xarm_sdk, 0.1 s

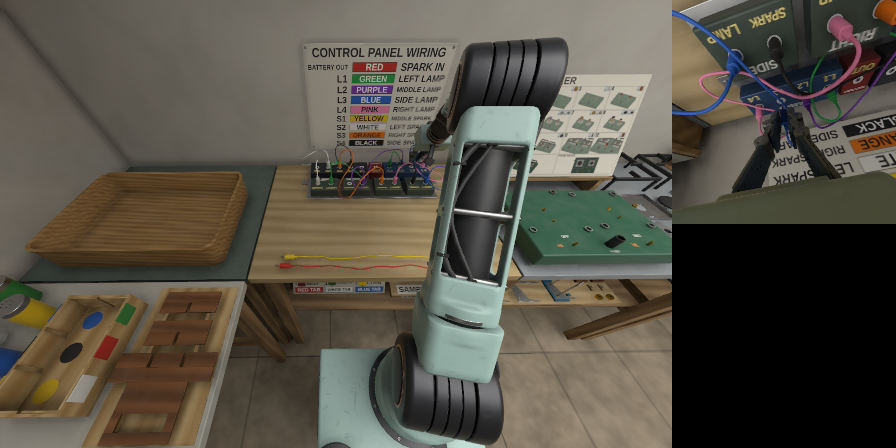R 731 -168 89, 58 -1 -82, 1 100 0, 12. Base. Camera -3 134 565, 65 0 -76, -1 -100 0
arm.set_servo_cartesian([731.0, -168.5, 88.8, -179.9, 35.3, 179.7])
arm.set_gripper_position(74)
base.move(0.0, 0.0, 0.0)

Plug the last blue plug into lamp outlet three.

arm.set_servo_cartesian([730.4, -168.5, 86.2, -179.9, 35.5, 179.7])
arm.set_gripper_position(0)
